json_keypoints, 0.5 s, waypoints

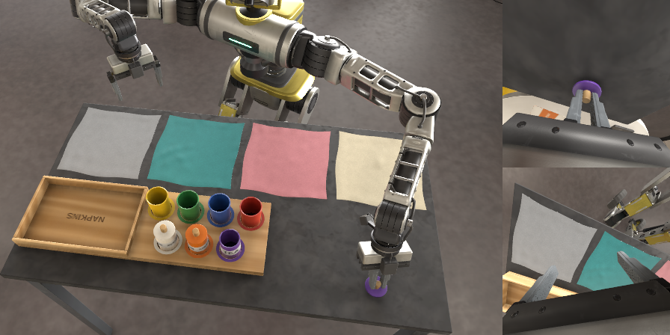R 341 -200 172, 0 0 -100, -87 50 0, 110. L 462 602 29, 30 22 -93, -58 81 0, 15. Base. Camera 902 507 1003, -49 -29 -82, -51 86 0
{"right": {"points": [340.0, -200.0, 292.1, 397.0, -232.3, 172.4, 284.2, -167.7, 171.9]}, "left": {"points": [426.2, 576.3, 140.3, 452.0, 616.6, 28.9, 472.5, 588.0, 28.8]}, "base": [0.0, 0.0, 0.000]}

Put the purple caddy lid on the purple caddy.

{"left": {"points": [426.2, 576.3, 143.8, 454.2, 613.5, 32.3, 470.2, 591.1, 32.3]}, "base": [-0.1, 0.0, 0.000]}
